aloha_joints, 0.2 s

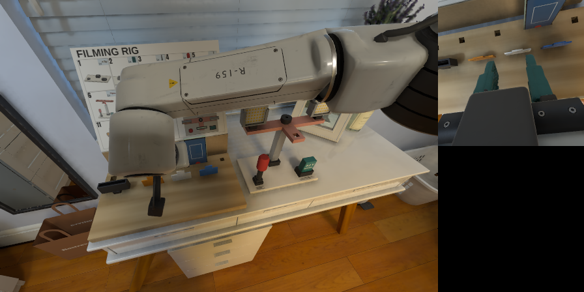R joints 8 101 -98 102 -117 74 -95, 793 342 924, 56 17 -81, 28 -96 0, 42. Torso joints 330. Base. Head 4 44. Camera 524 201 1255, 71 5 -70, 7 -100 0
[0.135, 1.764, -1.715, 1.779, -2.044, 1.285, -1.665, 0.45, 0.330, 0.000, 0.000, 0.000, 0.067, 0.772]

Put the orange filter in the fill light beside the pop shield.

[0.008, 1.716, -1.754, 1.659, -2.078, 1.278, -1.647, 0.41, 0.329, 0.000, 0.000, 0.000, 0.068, 0.772]
